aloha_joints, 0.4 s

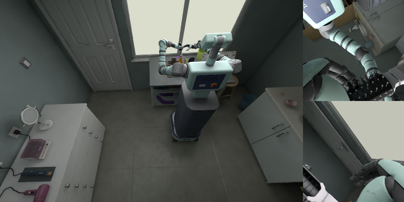R joints 61 20 -37 60 138 -68 36, 533 73 1115, -60 78 -17, 80 59 -11, 54, tips 13 6 105, 18 73 105, 3 73 106. L joints 41 26 10 95 144 -117 -79, 486 146 1183, 55 -77 -32, 79 60 -11, 34, tips 13 -15 104, 18 -60 105, 3 -62 105. Torso joints 325. Base. Camera -789 454 1996, 57 2 -82, -2 -100 -4
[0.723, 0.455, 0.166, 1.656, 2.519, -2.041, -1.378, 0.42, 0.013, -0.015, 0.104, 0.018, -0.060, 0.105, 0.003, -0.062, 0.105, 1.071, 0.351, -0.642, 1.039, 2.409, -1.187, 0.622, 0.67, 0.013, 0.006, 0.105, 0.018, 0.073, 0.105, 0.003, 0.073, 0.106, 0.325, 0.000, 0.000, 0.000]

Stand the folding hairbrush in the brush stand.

[0.711, 0.411, 0.147, 1.757, 2.312, -1.952, -1.298, 0.23, 0.013, -0.023, 0.103, 0.018, -0.054, 0.104, 0.003, -0.057, 0.104, 1.005, 0.471, -0.625, 1.216, 2.420, -1.190, 0.696, 0.67, 0.013, 0.006, 0.105, 0.018, 0.073, 0.105, 0.003, 0.073, 0.106, 0.325, 0.000, 0.000, 0.000]
